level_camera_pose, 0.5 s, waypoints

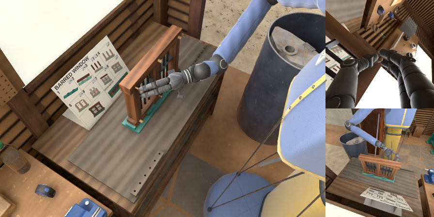R -76 910 695, -94 13 -32, 11 -77 -63, 4, tips 0 -15 176, 15 8 177, -15 13 178. Base. Camera 1239, 0 83 56, 100 0 0
R481727424406513468511423437004t500500500i500500500m500500500 B500500500

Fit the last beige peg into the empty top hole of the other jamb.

R480728425406513468511423437000t500503499m500495498
